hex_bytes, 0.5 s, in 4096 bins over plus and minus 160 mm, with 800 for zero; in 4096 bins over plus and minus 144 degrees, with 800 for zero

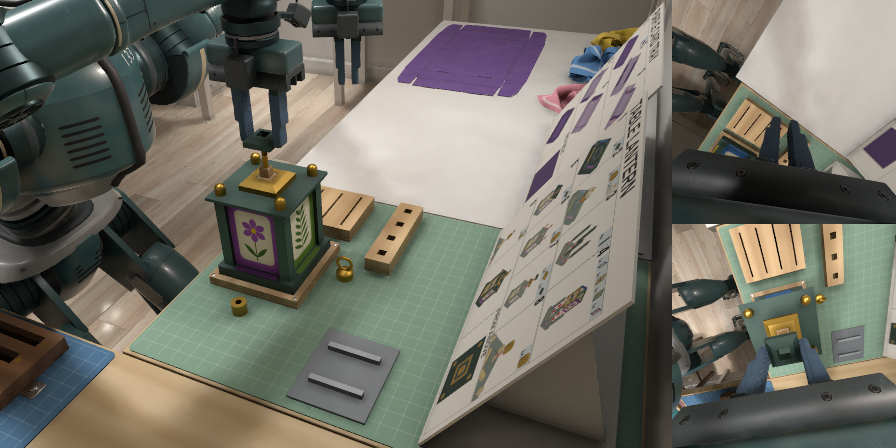R -106 340 697, 0 100 -1, 91 0 -42, 39. L 9 362 951, 0 100 0, 100 0 2, 11. Base. Camera 563, -2 57 82, 100 3 0

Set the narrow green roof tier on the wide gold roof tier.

80580091D800800800B37800800800800800800E60800800800
